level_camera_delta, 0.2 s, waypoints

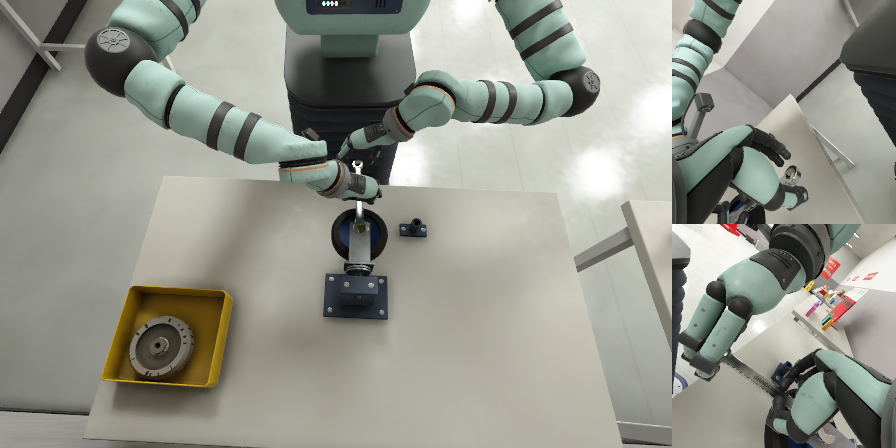R 52 613 349, 1 99 14, 100 0 -6, 3, tips 14 27 91, 16 47 92, 5 38 53. L 51 603 437, -10 100 -2, 98 10 15, 37, tips 13 -15 105, 18 -64 105, 3 -64 105. Base. Camera 720, 1 90 43, 100 -1 0

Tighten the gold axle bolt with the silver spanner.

R500500500500500500497t502506497i501496498m500500500 L498509499500500500501t500500500i500500500m500500500 B500500500
